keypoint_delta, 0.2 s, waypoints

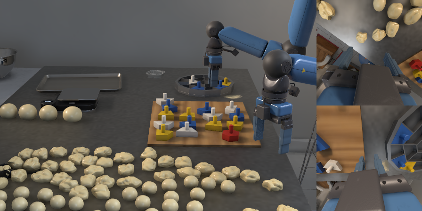R 231 557 1893, 0 100 0, -12 0 99, 30. L 312 522 1189, 0 100 0, -47 0 88, 94. Base. Camera 644, 0 33 94, 100 0 0

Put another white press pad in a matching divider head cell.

R534503404499499496500500497 L500500500 B500500500
